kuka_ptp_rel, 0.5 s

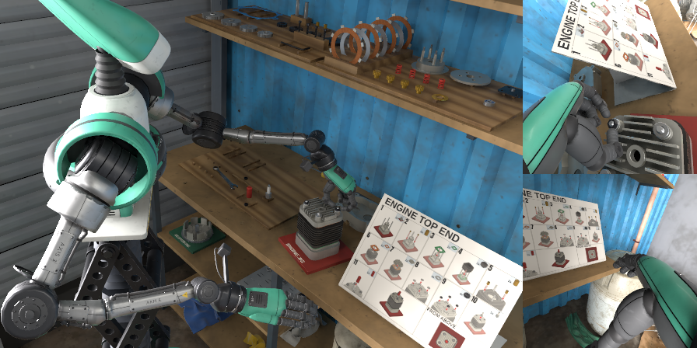R joints -42 36 9 129 -3 -25 67, 383 -293 165, 51 29 -81, 84 -38 39, 96, tips 15 -21 118, 21 115 119, 4 116 120, -12 116 116, -28 111 97. L joints 46 19 -40 69 44 -62 -9, 606 93 171, 0 1 -100, -82 58 0, 9, tips 18 -30 107, 18 -64 108, 7 -44 74, -10 -40 66, -22 -40 58. Torso joints 445. Base. Camera 184 -1098 1038, 13 84 -52, 99 -12 5

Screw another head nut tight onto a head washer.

R: GRIP(95.6)
L: PTP_REL {A1 -0.63, A2 0.22, A3 0.05, A4 1.36, A5 -2.18, A6 -0.24, A7 3.55}
L: GRIP(8.6)
L: SET_little({little_x 0.5, little_y 1.1, little_z 1.4})
